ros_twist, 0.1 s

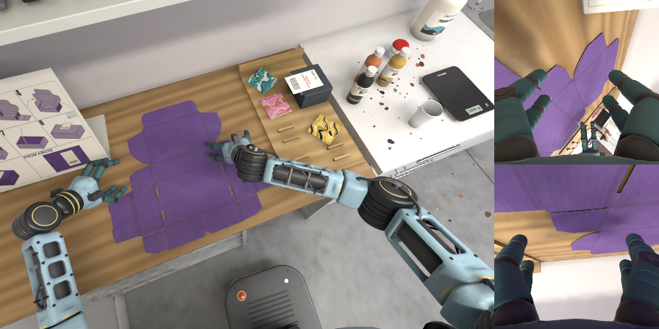R 633 14 953, 70 12 -71, -9 99 8, 112, tips 19 -66 131, 19 66 131, -19 66 131, -19 -66 131. L 612 365 974, 60 -43 -67, 68 -15 71, 72, tips 19 45 131, 19 -43 132, -19 -43 132, -19 43 132. Base. Camera 272 66 1638, 37 -12 -92, -28 -96 1

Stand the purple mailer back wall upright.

right_twist: {linear: {x: -0.017, y: -0.001, z: -0.044}, angular: {x: 0.00, y: 0.00, z: 0.00}}
right_gripper: {position: 0.112}
right_thumb: {thumb_x: 0.000, thumb_y: 0.000, thumb_z: 0.000}
right_index: {index_x: 0.000, index_y: 0.000, index_z: 0.000}
right_middle: {middle_x: 0.000, middle_y: 0.000, middle_z: 0.000}
right_ring: {ring_x: 0.000, ring_y: 0.000, ring_z: 0.000}
left_twist: {linear: {x: -0.018, y: -0.001, z: -0.051}, angular: {x: 0.00, y: 0.00, z: 0.00}}
left_gripper: {position: 0.084}
left_thumb: {thumb_x: 0.000, thumb_y: 0.000, thumb_z: 0.000}
left_index: {index_x: 0.000, index_y: 0.000, index_z: 0.000}
left_middle: {middle_x: 0.000, middle_y: 0.000, middle_z: 0.000}
left_ring: {ring_x: 0.000, ring_y: 0.000, ring_z: 0.000}
cmd_vel: {linear: {x: 0.000, y: 0.000}, angular: {z: 0.00}}
